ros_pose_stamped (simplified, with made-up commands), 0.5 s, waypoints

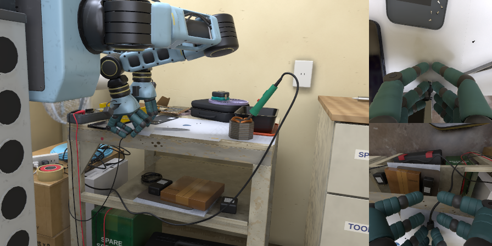R 336 -120 605, 20 -18 -96, 9 98 -17, 17, tips 19 -17 109, 19 16 110, -19 17 109, -19 -17 109. L 399 -123 637, 2 0 -100, -6 -100 0, 3, tips 19 10 131, 19 -10 131, -19 -9 131, -19 10 131. Base. Camera -526 -528 841, 94 27 -19, 28 -96 3
right_pose: {position: {x: 0.3362, y: -0.1200, z: 0.6051}, orientation: {x: 0.035, y: 0.990, z: -0.089, w: 0.105}}
right_gripper: {position: 0.0170}
right_thumb: {thumb_x: 0.0186, thumb_y: -0.0168, thumb_z: 0.1094}
right_index: {index_x: 0.0186, index_y: 0.0164, index_z: 0.1095}
right_middle: {middle_x: -0.0186, middle_y: 0.0165, middle_z: 0.1088}
right_ring: {ring_x: -0.0186, ring_y: -0.0165, ring_z: 0.1089}
left_pose: {position: {x: 0.3992, y: -0.1226, z: 0.6371}, orientation: {x: 0.999, y: -0.031, z: 0.009, w: 0.001}}
left_gripper: {position: 0.0034}
left_thumb: {thumb_x: 0.0190, thumb_y: 0.0095, thumb_z: 0.1314}
left_index: {index_x: 0.0186, index_y: -0.0101, index_z: 0.1308}
left_middle: {middle_x: -0.0186, middle_y: -0.0095, middle_z: 0.1312}
left_ring: {ring_x: -0.0186, ring_y: 0.0100, ring_z: 0.1308}
base: {forward: 0.0000, left: 0.0000, turn_left: 0.000}

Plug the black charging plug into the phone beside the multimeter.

right_pose: {position: {x: 0.3361, y: -0.1203, z: 0.6048}, orientation: {x: 0.036, y: 0.990, z: -0.091, w: 0.105}}
right_gripper: {position: 0.0171}
right_thumb: {thumb_x: 0.0186, thumb_y: -0.0161, thumb_z: 0.1096}
right_index: {index_x: 0.0186, index_y: 0.0165, index_z: 0.1094}
right_middle: {middle_x: -0.0186, middle_y: 0.0166, middle_z: 0.1096}
right_ring: {ring_x: -0.0186, ring_y: -0.0163, ring_z: 0.1088}
left_pose: {position: {x: 0.3957, y: -0.1224, z: 0.6366}, orientation: {x: 0.999, y: -0.031, z: 0.009, w: 0.001}}
left_gripper: {position: 0.0030}
left_thumb: {thumb_x: 0.0190, thumb_y: 0.0094, thumb_z: 0.1314}
left_index: {index_x: 0.0186, index_y: -0.0102, index_z: 0.1307}
left_middle: {middle_x: -0.0186, middle_y: -0.0104, middle_z: 0.1310}
left_ring: {ring_x: -0.0186, ring_y: 0.0093, ring_z: 0.1318}
base: {forward: 0.0000, left: 0.0001, turn_left: 0.000}
